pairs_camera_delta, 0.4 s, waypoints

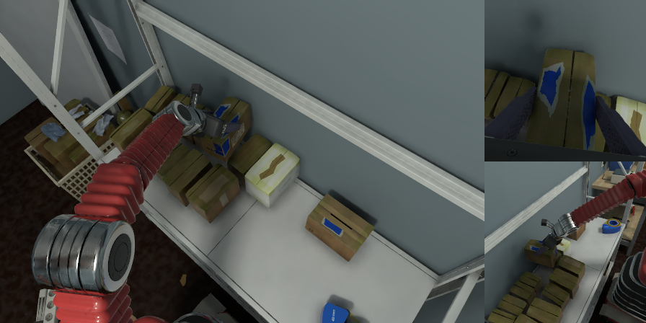R -57 -129 1059, 40 -12 91, 85 41 -32, 87. Camera 1095, -8 -50 -86

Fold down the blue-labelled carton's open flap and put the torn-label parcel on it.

position x=+44 y=+48 z=-35 rotation rx=-1.2 ry=-5.0 rz=-8.3 grip=-3
